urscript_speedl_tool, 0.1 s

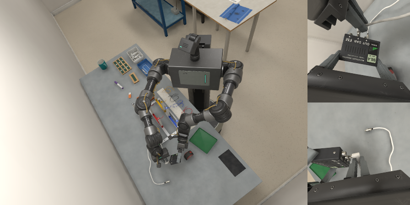R -218 1356 311, 17 97 -16, -94 11 -32, 10. L -122 1353 326, -29 58 -76, 1 80 61, 100. Base. Camera 2327, -19 85 49, 98 21 0

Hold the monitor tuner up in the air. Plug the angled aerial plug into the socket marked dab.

speedl(in_tool([0.000, -0.010, -0.001, 0.00, 0.00, 0.00]), a=5) # right
rq_move(254) # right
speedl(in_tool([0.000, 0.000, 0.000, 0.00, 0.00, 0.00]), a=5) # left
rq_move(47) # left
set_base([0.000, 0.000, 0.00])
